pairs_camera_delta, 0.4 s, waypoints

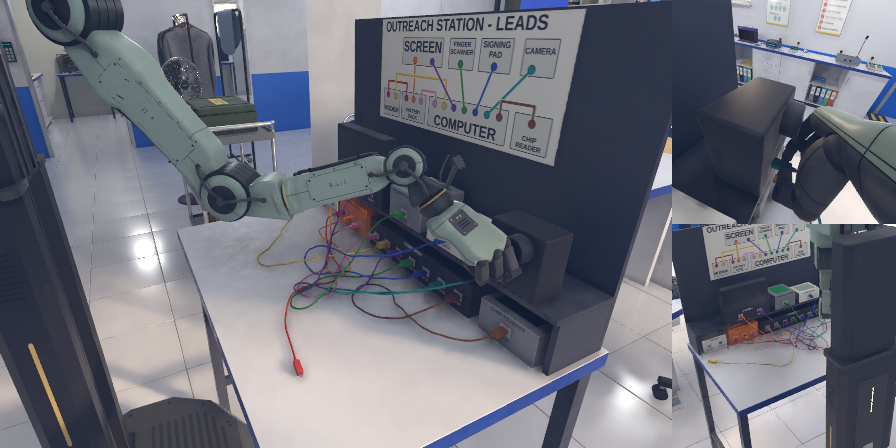R 292 95 783, 40 73 55, 48 35 -81, 2, tips 21 42 128, 24 70 131, 8 55 75, -14 52 67. Camera 566, -1 -91 -42

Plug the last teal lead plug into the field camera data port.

position x=+1 y=+0 z=+1 rotation rx=-0.3 ry=-0.3 rz=+0.0 grip=+5 thumb thumb_x=+0 thumb_y=-4 thumb_z=+0 index index_x=+0 index_y=+4 index_z=+0 middle middle_x=+0 middle_y=+0 middle_z=-1 ring ring_x=+0 ring_y=+0 ring_z=+0
